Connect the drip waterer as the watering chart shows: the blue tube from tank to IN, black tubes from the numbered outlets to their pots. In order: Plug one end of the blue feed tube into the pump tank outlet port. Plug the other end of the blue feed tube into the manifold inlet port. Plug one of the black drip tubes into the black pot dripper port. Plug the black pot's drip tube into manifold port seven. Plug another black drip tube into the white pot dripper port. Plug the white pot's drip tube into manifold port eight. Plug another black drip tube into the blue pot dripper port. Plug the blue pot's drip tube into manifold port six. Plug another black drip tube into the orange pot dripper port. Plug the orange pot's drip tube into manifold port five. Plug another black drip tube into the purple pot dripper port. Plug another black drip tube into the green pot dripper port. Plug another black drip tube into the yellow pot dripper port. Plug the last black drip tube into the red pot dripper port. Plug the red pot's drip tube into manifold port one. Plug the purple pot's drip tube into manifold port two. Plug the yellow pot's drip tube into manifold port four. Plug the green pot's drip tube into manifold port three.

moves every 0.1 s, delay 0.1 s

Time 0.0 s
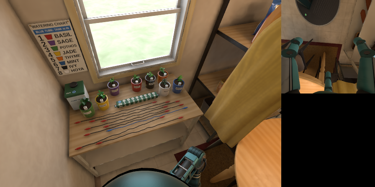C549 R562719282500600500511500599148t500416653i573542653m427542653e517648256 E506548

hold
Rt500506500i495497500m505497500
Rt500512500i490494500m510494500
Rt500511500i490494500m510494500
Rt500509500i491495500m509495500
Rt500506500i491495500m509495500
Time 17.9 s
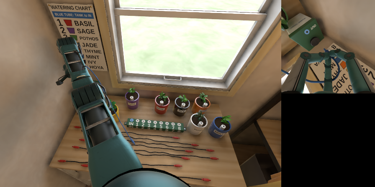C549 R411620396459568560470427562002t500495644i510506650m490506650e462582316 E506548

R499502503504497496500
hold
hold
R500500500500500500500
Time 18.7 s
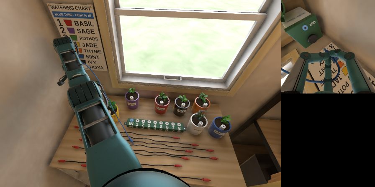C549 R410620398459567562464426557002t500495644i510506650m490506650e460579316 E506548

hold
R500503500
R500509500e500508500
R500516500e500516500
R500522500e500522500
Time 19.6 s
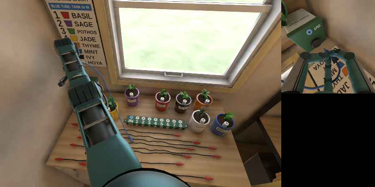C549 R410622398459567562464426557002t500495644i510506650m490506650e461580316 E506548

R500522500e500523500
R500523500e500523500
R500523500e500524500
R500523500e500524500
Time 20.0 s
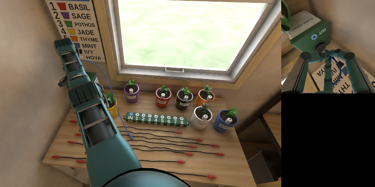C549 R410622398459567562464426557002t500495644i510506650m490506650e461580316 E506548

R500524500e500524500
R501523500e500524500
R501519500e500522500
R500513500e500517500
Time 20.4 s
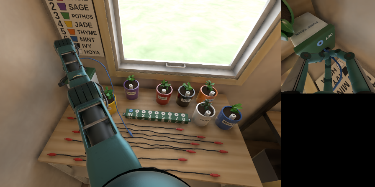C549 R410622398459567562464426557002t500495644i510506650m490506650e461580316 E506548

hold
hold
hold
hold
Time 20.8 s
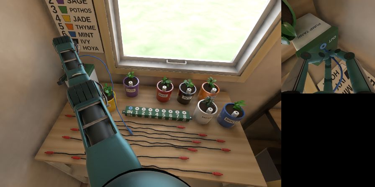C549 R410619398459567562464426557002t500495644i510506650m490506650e461579316 E506548

hold
hold
hold
hold
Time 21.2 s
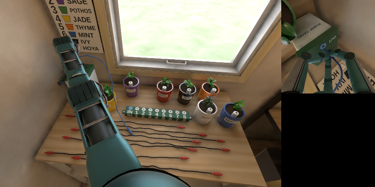C549 R410620398459567562464426557002t500495644i510506650m490506650e460579316 E506548

hold
hold
hold
hold
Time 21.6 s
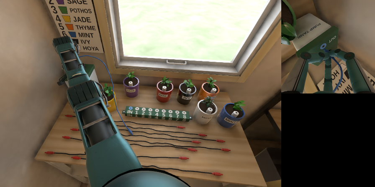C549 R410620398459567562464426557002t500495644i510506650m490506650e460579316 E506548

hold
hold
R499503500501500501500
R498505499502500503500
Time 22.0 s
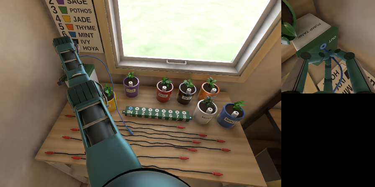C549 R410620398459567562464426557002t500495644i510506650m490506650e460579316 E506548

R499508499
R500508500
R501510500
R500513500
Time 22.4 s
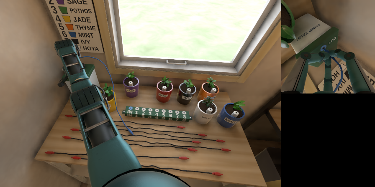C549 R410621398457564563466424555002t500495644i510506650m490506650e461584315 E506548

R500517500
R500520500
R500523500
R500525500
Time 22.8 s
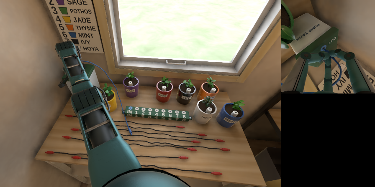C548 R409622399456563565467422553002t500496644i510506650m490506650e461585316 E506548

R500525500
R500525500
hold
hold
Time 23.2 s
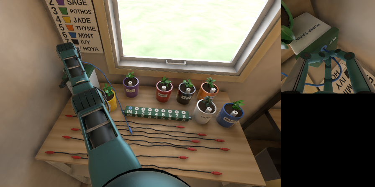C548 R409622400456561565468421552002t500496644i510506650m490506650e460586316 E506548

hold
hold
R499519500494500496500
R499515501492500495500
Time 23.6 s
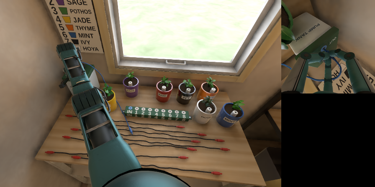C548 R409622400456561565468421552002t500496644i510506650m490506650e460586316 E506548

R499514501492500495500
R501515499494500496500e497459504
R502518496e497478502
R502521496e498498501
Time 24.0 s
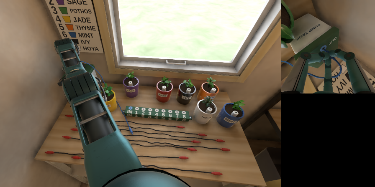C548 R409622400458567562465425557002t500496644i510506650m490506650e459570318 E506548

R501524496e499514500
R502527496e499523499
Re499519498
hold
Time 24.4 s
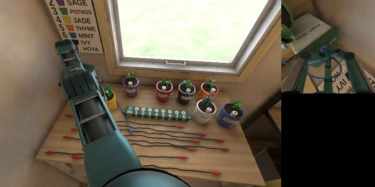C548 R408622400458566563465425556002t500496644i510506650m490506650e459572318 E506548

hold
hold
hold
hold
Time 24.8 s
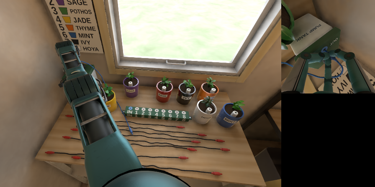C548 R409624400458566562465425556002t500496644i510506650m490506650e459573318 E506548

R501520496499499499500
R502518495502499500500
R503516494504499501500
R503515494504498500500
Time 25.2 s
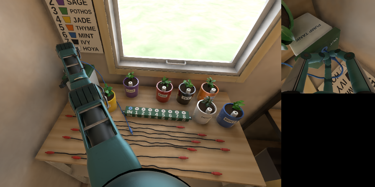C548 R409624399457563565466422553002t500496644i510506650m490506650e460584316 E506548

R502515495503498499500
R501516496501499499500
R501518498
R500521499
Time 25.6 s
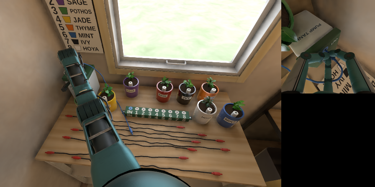C548 R410624398454556569467417545002t500496644i510506650m490506650e462596312 E506548

R500523499
R500525499
hold
hold
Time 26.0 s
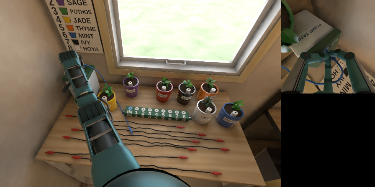C548 R409625398453555570468416544002t500496644i510506650m490506650e462598313 E506548

hold
hold
hold
R499516502490503499500
R499512503485506500500
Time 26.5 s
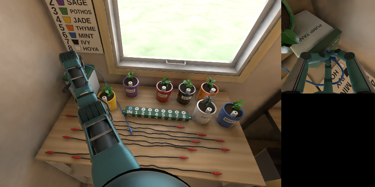C548 R409625398453555570468416544002t500496644i510506650m490506650e462598312 E506548

R500511503487506501500
R501513501492504501500
R501516500495502501500
R501519500
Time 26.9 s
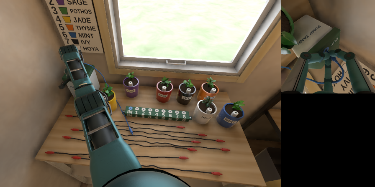C548 R410625398456562565474422557002t500496644i510506650m490506650e462589315 E506548

R500521500
R500524500
R500524500
hold
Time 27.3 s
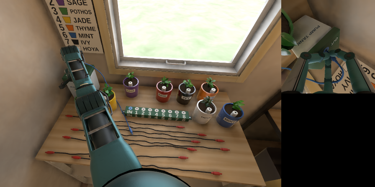C548 R409625399455561566476421556002t500496644i510506650m490506650e462590316 E506548

R500523499496500497500
hold
R500522499
R500518499
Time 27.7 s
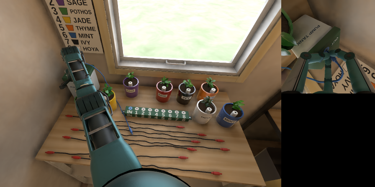C548 R410625400455560566476421556002t500496644i511506650m490506650e462590316 E506548

R500513499
R499507499
R500503499
R500503499
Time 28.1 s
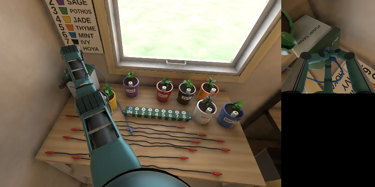C549 R410625399456562565475422558002t500496644i510506650m490506650e462589315 E506548

R500503499
hold
hold
hold
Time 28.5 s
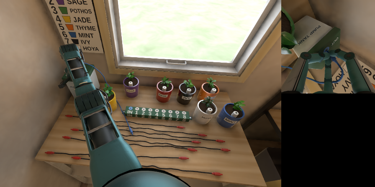C549 R410625398457563564475423559002t500496644i510506651m490505650e462588315 E506548

hold
R500501499
R500498499
hold
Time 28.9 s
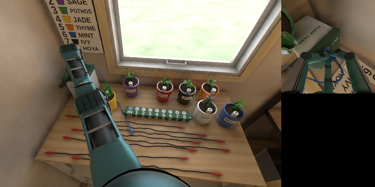C549 R410625398457563564475423559002t500496644i510506651m491505650e462588315 E506548

hold
hold
R500494500501498498500
R499489500502497496500
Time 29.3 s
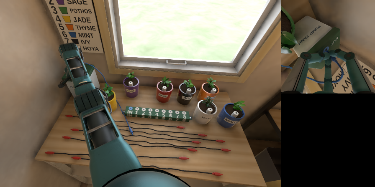C549 R410624398457564564474424559002t500496644i510506651m491505650e462587315 E506548

R499487499503496496500
R499488498502496496500
R500493499501498497500
hold
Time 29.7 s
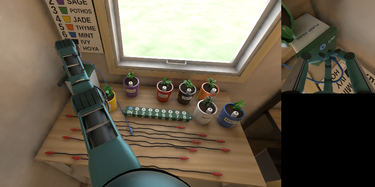C549 R410620397457564564467423555002t500496644i510506651m491505650e461585315 E506548

hold
hold
hold
hold
R501496500
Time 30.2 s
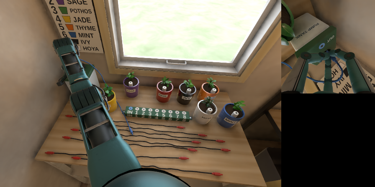C549 R410619397458564564466424555002t500496644i510506651m491505650e461584315 E506548

R501492501500502501500
R504489502499508503500
R508487502498516506500
R512485502497522509500
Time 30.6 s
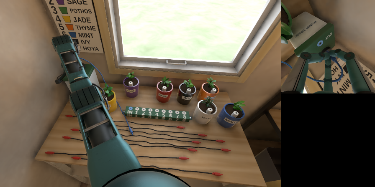C549 R411615398461564566473423558002t500496644i510506651m490506650e461584315 E506548

R514484502496525511500
R516484501495527513500
R517485500496528514500
R518486499496527514500
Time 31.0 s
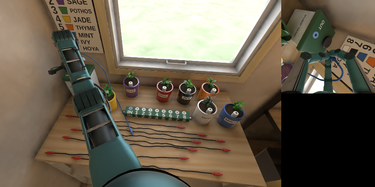C549 R418609399477563574509426566002t500496644i510506651m490506650e462586315 E506548

R518486498496526514500
R520486496495526515500
R521487495495526517500
R522488493495526518500
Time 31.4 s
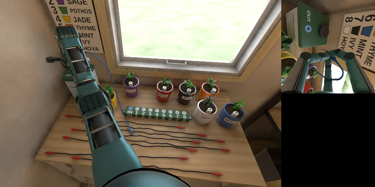C549 R426603397492564576549436559002t500496644i510506651m490506650e465590315 E506548

R522489492494525518500
R523490490494524518500
R525491488493524519500
R526492486493523520500
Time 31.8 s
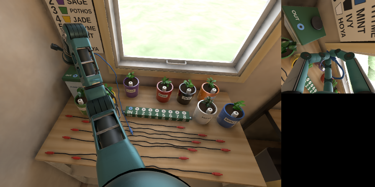C549 R436598393501570572581458540002t500496644i510506651m490506650e469595315 E506548

R528493484492522520500
R529496481492522520500
R530498478491521521500
R530502475490519522500
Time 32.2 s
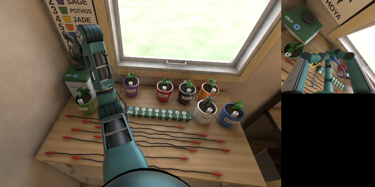C549 R447596386501578563598488514002t500496644i510506651m490506650e476601315 E506548

R531505471490518522500
R532511466489517521500
R531517460487515521500
R526525455486510519500
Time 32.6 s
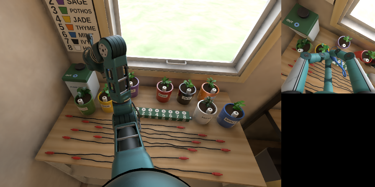C549 R460599372489585552597520488002t500496644i510506651m490506650e487612313 E506548

R520533452486506516500
R512540451486501513500
R504544452487496511500
R495547454487492509500
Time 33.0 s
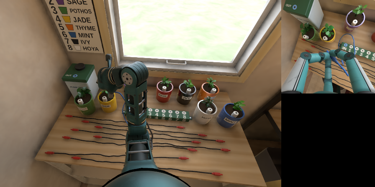C549 R467613352472589537590538477002t500496644i510506651m490506650e499627301 E506548

R488549457488489508500
R481549460490487508500
R475549463491487509500
R470548467493487511500
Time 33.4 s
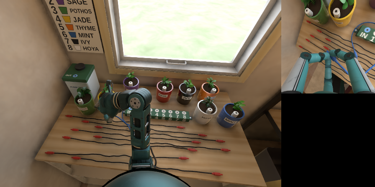C549 R460633334457589518588546484002t500496644i510506651m490506650e502641282 E506548

R466548471495488512500
R463547474497489513500
R461546477499491513500
R463543481500495512500
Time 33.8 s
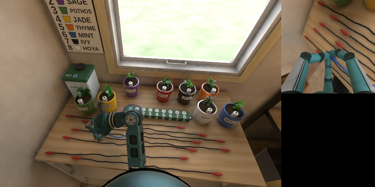C549 R445653321440580503580560495002t500496644i510506651m490506650e501648263 E506548

R468539484501497510500
R476535489501499507500
R483530493501500505500
R492523498
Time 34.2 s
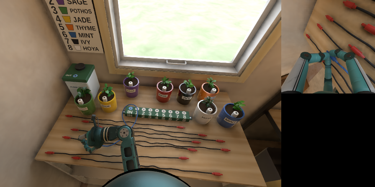C549 R433669315431572502572569499002t500496644i510506651m490506650e501650252 E506548

R499517500
R501509501
hold
hold
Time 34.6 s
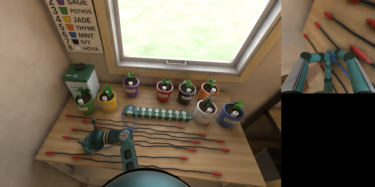C549 R431673315429571502571571499002t500496644i510506651m490506650e501650251 E506548

hold
hold
hold
hold
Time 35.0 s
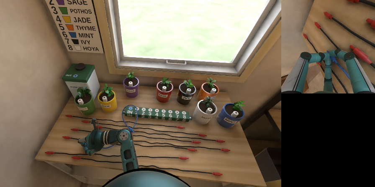C549 R431673315429571502571571499002t500496644i510506651m490506650e501650250 E506548

hold
hold
hold
hold
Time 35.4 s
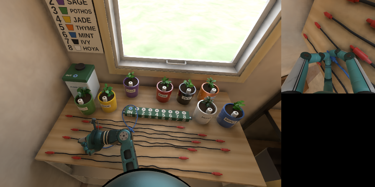C549 R431673315429571502571571499002t500496644i510506651m490506650e501650250 E506548

hold
hold
hold
hold
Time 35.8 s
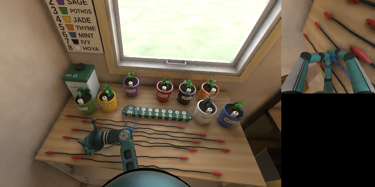C549 R431673315429571502571571499002t500496644i510506651m490506650e501650250 E506548

hold
Ri477487483m523487483
Ri496497498m504497498
Rt500499500i501500500m499500500
Rt500498500i501501500m499501500
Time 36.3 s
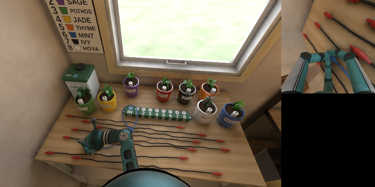C549 R431673315429571502571571499002t500496644i511506651m490506650e501650250 E506548

Rt500497500i502501500m498501500
Rt500497500i502501500m497502500
Ri503502500m496502501
Rt500501500
